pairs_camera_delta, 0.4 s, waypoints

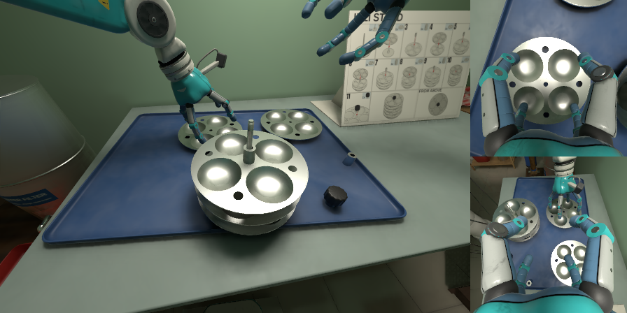R 148 -197 251, -76 53 38, 39 -10 92, 85, tips 0 -50 123, 49 0 123, 0 49 123, -49 0 123. L -63 -96 410, 34 55 76, 91 0 -41, 114, tips 0 63 124, 62 0 123, 0 -65 123, -67 0 123. Base. Head -6 42. Camera 258, 0 -74 -67

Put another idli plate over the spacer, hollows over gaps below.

R: position x=-58 y=+32 z=+57 rotation rx=+0.7 ry=+3.3 rz=-3.9 grip=+1 thumb thumb_x=+0 thumb_y=+0 thumb_z=+0 index index_x=+0 index_y=+0 index_z=+0 middle middle_x=+0 middle_y=+0 middle_z=+0 ring ring_x=+0 ring_y=+0 ring_z=+0 | L: position x=-21 y=-9 z=-13 rotation rx=+2.4 ry=+11.5 rz=-1.8 grip=+1 thumb thumb_x=+0 thumb_y=+1 thumb_z=+0 index index_x=+2 index_y=+0 index_z=+0 middle middle_x=+0 middle_y=+0 middle_z=+0 ring ring_x=+2 ring_y=+0 ring_z=+0 | base forward=+0 left=+0 turn_left=+0.0
